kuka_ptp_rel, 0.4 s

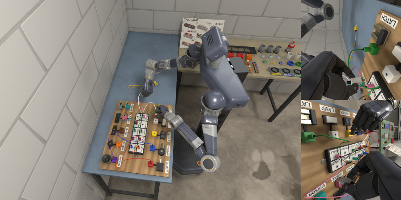R joints 46 52 -63 114 68 -89 -69, 446 -101 195, 56 -2 -83, -28 94 -21, 2, tips 16 35 124, 16 59 125, 6 45 63, -10 42 56, -22 42 51. L joints 78 58 -118 129 57 -30 -66, 362 45 137, 69 -26 -68, 26 96 -10, 2, tips 15 -35 124, 16 -58 125, 7 -45 63, -10 -42 56, -22 -41 51. Torso joints 648. Base. Camera 476 803 1289, -6 -61 -79, -100 9 0

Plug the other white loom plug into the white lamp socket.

R: PTP_REL {A1 0.02, A2 0.00, A3 -0.01, A4 0.16, A5 -0.03, A6 -0.04, A7 0.11}
R: GRIP(0.0)
R: SET_thumb({thumb_x -0.7, thumb_y -1.3, thumb_z 0.2})
R: SET_ring({ring_x 0.1, ring_y 1.1, ring_z -0.4})
L: PTP_REL {A1 2.65, A2 -5.27, A3 -9.03, A4 -5.58, A5 -7.81, A6 4.57, A7 -1.76}
L: GRIP(0.0)
